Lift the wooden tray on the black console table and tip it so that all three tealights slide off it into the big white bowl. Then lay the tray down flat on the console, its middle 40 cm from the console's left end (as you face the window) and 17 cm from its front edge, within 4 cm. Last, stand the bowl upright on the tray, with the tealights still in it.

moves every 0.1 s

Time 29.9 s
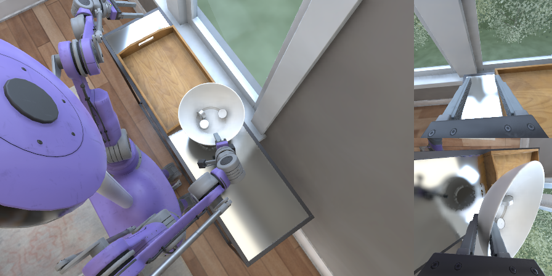C574 R505750323486577562481437575020e449654221 L424745465570555546554500416055e409664352

R468495543
R467496543504500502500
R467496543504501502500
R467496542504502501500
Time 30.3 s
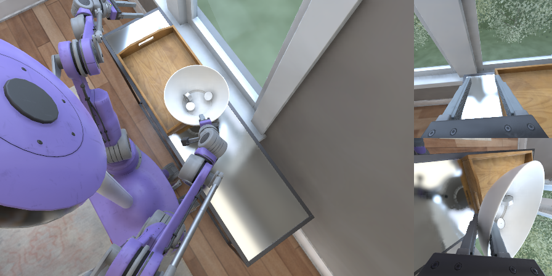C574 R491749342486577562482437575020e460653223 L424745465570555546554500416055e409664352

R466498541504503501500
R465499541504503502500
R465501541504504502500
R466504541504505501500
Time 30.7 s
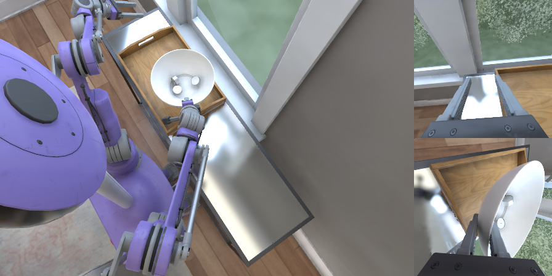C574 R476750360490577563487437576020e468652234 L424745465570555546554500416055e409664352

R466510540504505501500
R468516537504504501500
R472526532504504501500
R478534526504504501500
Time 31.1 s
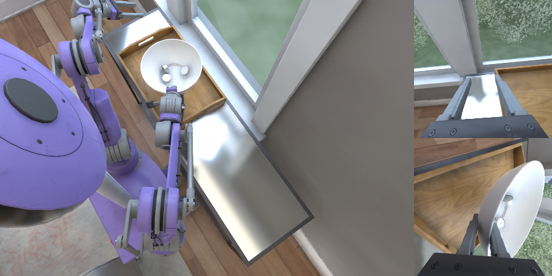C574 R462759376495577563493436577020e470655254 L424745465570555546554500416055e409664352

R486534517
R492529509
R497519503
R500510500504501500500
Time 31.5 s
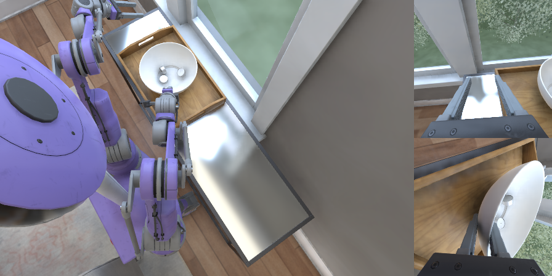C574 R458773382496577564495436577020e468660269 L424745465570555546554500416055e409664352

R501503500
R500499500
hold
hold
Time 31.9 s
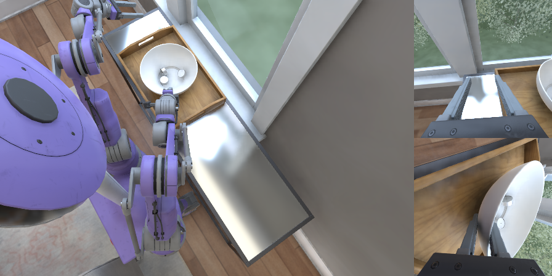C574 R458774381497576564495436576020e468660271 L424745465570555546554500416055e409664352

R500499500502500500528
hold
hold
hold
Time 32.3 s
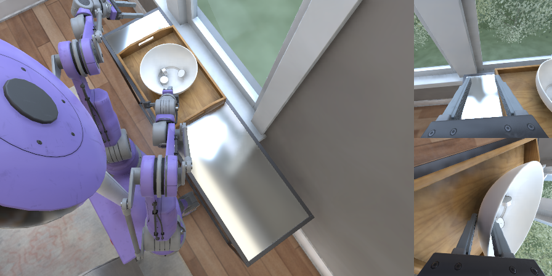C574 R458774382497576565495435576036e468660271 L424745465570555546554500416055e409664352

hold
hold
hold
hold
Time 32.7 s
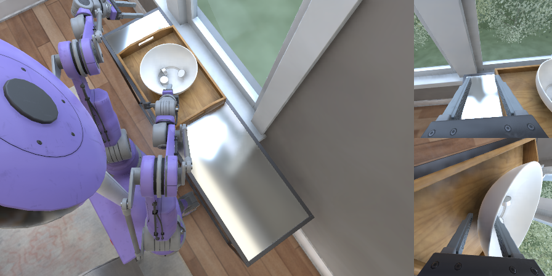C574 R458774381497575566495434575048e468660271 L424745465570555546554500416055e409664352

R501495495
R501486488
R501477481
R501470475
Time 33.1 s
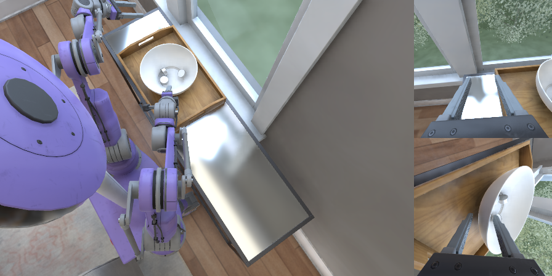C574 R458767375497575566495434575048e469657263 L424745465570555546554500416055e409664352

R502466472
R502464472
R501465476
R501468480
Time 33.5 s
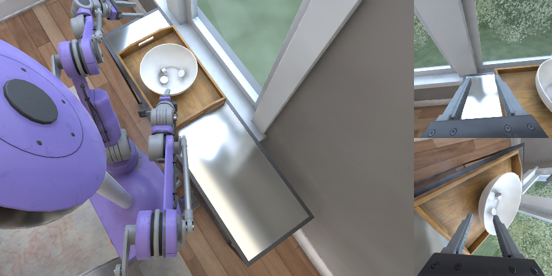C574 R459751364497576565495434575048e470653239 L424745465570555546554500416055e409664352

R501472485
R501476489
R500484493
R500493497
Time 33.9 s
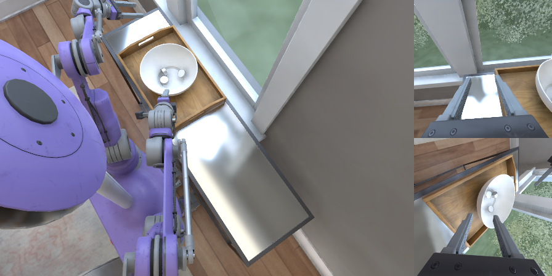C574 R459742359497575566495434575048e470653226 L424745465570555546554500416055e409664352

hold
hold
hold
hold
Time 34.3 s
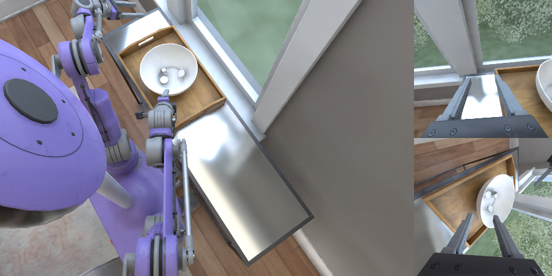C574 R459742359497575566495434575048e470653225 L424745465570555546554500416055e409664352

hold
hold
hold
hold
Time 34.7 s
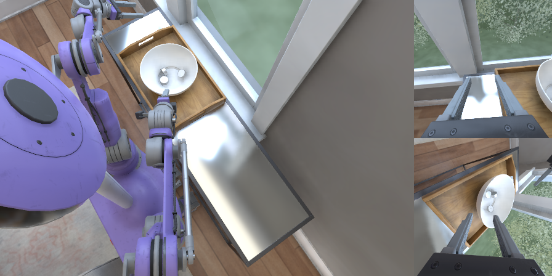C574 R459742359497575566495434575048e470653225 L424745465570555546554500416055e409664352

done
